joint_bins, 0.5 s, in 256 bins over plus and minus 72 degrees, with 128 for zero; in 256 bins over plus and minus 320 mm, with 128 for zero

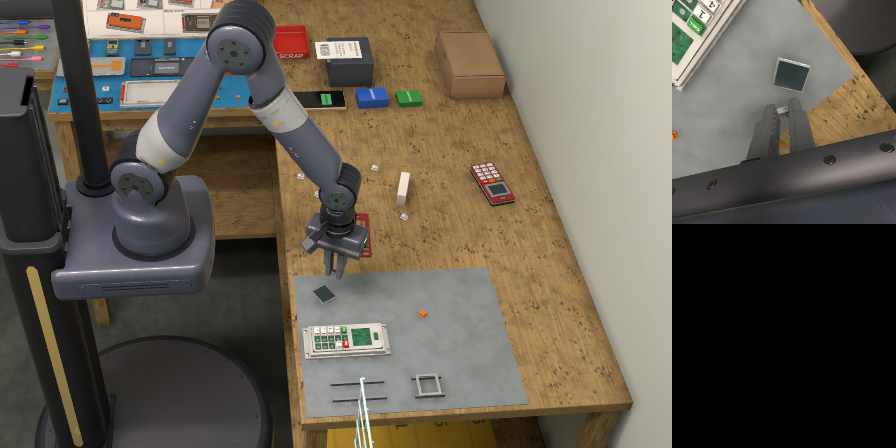R joints 16 36 107 1 37 102, 412 -100 68, 0 1 -100, -88 48 1, 12. Torso joints 535. Base. Camera 223 -1339 1410, 11 71 -70, 99 -11 4

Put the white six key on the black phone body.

157 137 116 128 131 183 23 128 128 128 128
